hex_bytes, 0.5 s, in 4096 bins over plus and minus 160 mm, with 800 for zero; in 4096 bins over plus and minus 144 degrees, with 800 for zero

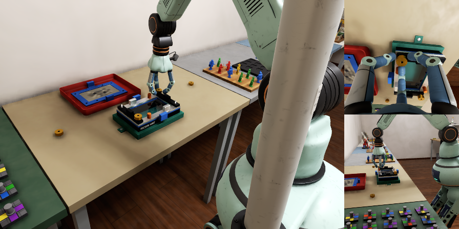R -20 432 828, 0 100 0, 34 0 -94, 31, tips 0 -23 147, 20 12 147, -20 12 147. Base. Camera 509, 4 55 83, 100 -8 0

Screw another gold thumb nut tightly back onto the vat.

800800800800800818F2A8008527F67B47D87F784E7D27F7800800800
